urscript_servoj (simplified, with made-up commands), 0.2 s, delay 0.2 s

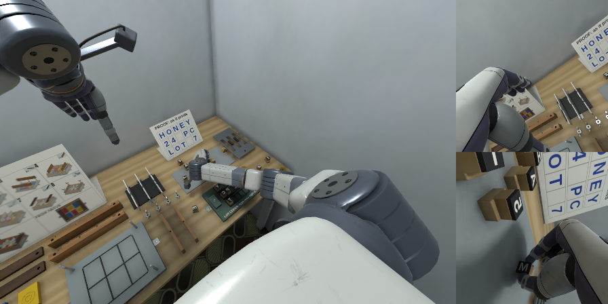R joints 30 26 -48 67 -19 -64 34, 625 -362 876, 2 -70 -71, 100 1 2, 7, tips 15 29 125, 16 60 127, 6 43 75, -10 40 66, -21 39 59. L joints 103 12 -77 99 68 -101 82, 519 -46 1350, 0 0 -100, -100 0 0, 96, tips 15 12 123, 21 -106 124, 4 -106 125, -13 -107 122, -28 -104 102. Torso joints 884. Camera 110 -52 1594, 51 -44 -74, -65 -76 0
right: servoj([0.5224, 0.4580, -0.8291, 1.1621, -0.3300, -1.1143, 0.5906])
right: rq_move(236)
right: set_thumb([0.015, 0.029, 0.125])
right: set_index([0.016, 0.060, 0.127])
right: set_middle([0.006, 0.043, 0.075])
right: set_ring([-0.010, 0.040, 0.066])
right: set_little([-0.021, 0.039, 0.059])
left: servoj([1.8034, 0.2171, -1.3422, 1.7342, 1.1866, -1.7560, 1.4351])
left: rq_move(0)
left: set_thumb([0.015, 0.012, 0.123])
left: set_index([0.021, -0.106, 0.124])
left: set_middle([0.004, -0.106, 0.125])
left: set_ring([-0.013, -0.107, 0.122])
left: set_little([-0.028, -0.104, 0.102])
set_torso([0.884])

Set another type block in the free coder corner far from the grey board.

right: servoj([0.5328, 0.5086, -0.8218, 1.2888, -0.2726, -1.1985, 0.5335])
right: rq_move(255)
right: set_thumb([0.016, 0.045, 0.120])
right: set_index([0.018, 0.046, 0.120])
right: set_middle([0.006, 0.043, 0.071])
right: set_ring([-0.010, 0.040, 0.062])
right: set_little([-0.020, 0.039, 0.056])
left: servoj([1.8036, 0.2169, -1.3421, 1.7350, 1.1867, -1.7564, 1.4360])
